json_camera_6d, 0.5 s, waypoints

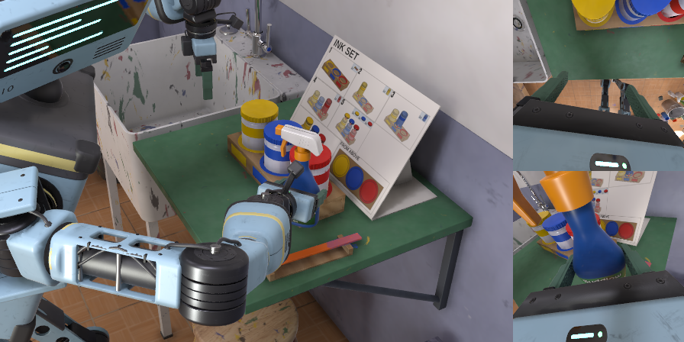R 97 39 1428, 40 -22 89, 90 26 -34, 79. L -122 -205 1567, -1 81 58, 22 57 -79, 105. Base. Camera 1854, 0 -81 -58
{"right": {"position": [0.097, 0.039, 1.428], "rotation": [0.152, -0.941, -0.303, 0.905, 0.256, -0.341], "gripper": 0.079}, "left": {"position": [-0.122, -0.205, 1.567], "rotation": [0.975, -0.123, 0.182, 0.220, 0.570, -0.791], "gripper": 0.105}, "base": [0.000, 0.000, 0.000]}

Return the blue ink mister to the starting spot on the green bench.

{"right": {"position": [-0.010, 0.070, 1.426], "rotation": [0.150, -0.940, -0.305, 0.908, 0.253, -0.333], "gripper": 0.069}, "left": {"position": [-0.123, -0.205, 1.566], "rotation": [0.975, -0.126, 0.183, 0.222, 0.572, -0.790], "gripper": 0.105}, "base": [0.000, 0.001, -0.001]}
